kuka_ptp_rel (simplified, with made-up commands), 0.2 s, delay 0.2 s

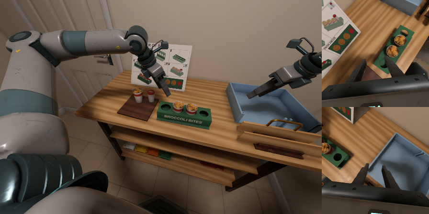R joints 100 45 -81 100 -88 80 17, 684 -190 157, 33 27 -90, 64 -77 0, 50. L joints 114 57 -98 123 -85 71 32, 570 222 137, 34 -25 -91, -59 -81 0, 71. Torso joints 628. Camera 131 36 459, 66 31 -68, 42 -91 0

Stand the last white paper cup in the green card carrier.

L: PTP_REL {A1 0.03, A2 4.84, A3 0.70, A4 -1.19, A5 0.39, A6 1.96, A7 -2.85}
